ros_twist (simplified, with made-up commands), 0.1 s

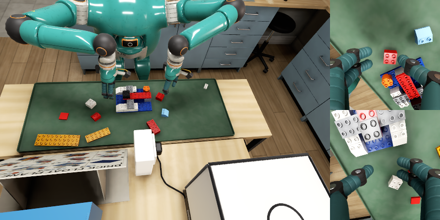R 487 -92 96, 0 -1 -100, 98 -22 0, 37, tips 0 -27 144, 12 27 146, -12 27 146. L 478 158 87, 0 0 -100, 85 -53 0, 41, tips 0 29 145, 12 -29 146, -12 -28 146. Base. Camera 1027 -29 778, -52 18 -83, 15 98 12

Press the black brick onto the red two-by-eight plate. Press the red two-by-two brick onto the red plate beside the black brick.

right_twist: {linear: {x: 0.029, y: -0.223, z: -0.069}, angular: {x: 0.03, y: 0.02, z: -0.94}}
right_gripper: {position: 0.040}
right_thumb: {thumb_x: 0.000, thumb_y: 0.000, thumb_z: 0.000}
right_index: {index_x: 0.000, index_y: 0.000, index_z: 0.000}
right_middle: {middle_x: 0.000, middle_y: 0.000, middle_z: 0.000}
left_twist: {linear: {x: -0.003, y: -0.070, z: -0.034}, angular: {x: 0.00, y: 0.00, z: 0.00}}
left_gripper: {position: 0.041}
left_thumb: {thumb_x: 0.000, thumb_y: 0.000, thumb_z: 0.000}
left_index: {index_x: 0.000, index_y: 0.000, index_z: 0.000}
left_middle: {middle_x: 0.000, middle_y: 0.000, middle_z: 0.000}
cmd_vel: {linear: {x: 0.000, y: 0.000}, angular: {z: 0.00}}
